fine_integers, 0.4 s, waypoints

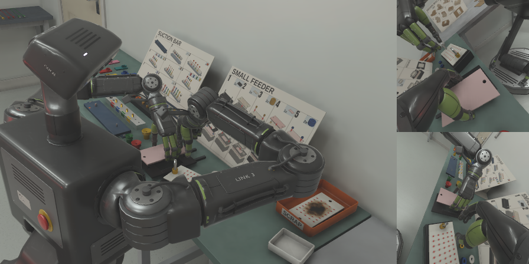R 408 33 941, 0 0 -100, 54 84 0, 31, tips 15 24 124, 24 69 125, 6 70 125, -10 40 66, -22 39 60. L 451 180 843, -5 0 -100, 24 97 -1, 80, tips 15 -1 125, 21 -95 125, 4 -96 126, -12 -96 122, -27 -91 108. Base. Camera -315 -624 1563, 66 56 -50, 67 -74 5
40755,3266,94144,8843,30126,2,3100,1475,2378,12410,2422,6946,12529,617,7009,12493,-987,4046,6628,-2176,3878,5955,45113,17997,84330,-3725,-30653,108,7964,1514,-70,12454,2096,-9515,12515,412,-9552,12564,-1232,-9580,12164,-2715,-9086,10849,0,0,0

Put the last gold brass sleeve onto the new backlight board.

46794,-1365,92234,1673,31362,116,3108,1460,2390,12410,2424,7029,12532,613,7035,12495,-988,4052,6600,-2162,3869,5966,45152,17920,84390,-3726,-30654,89,6451,1482,-1293,12498,2075,-8803,12603,418,-9139,12583,-1226,-9399,12186,-2706,-9084,10850,9,13,2
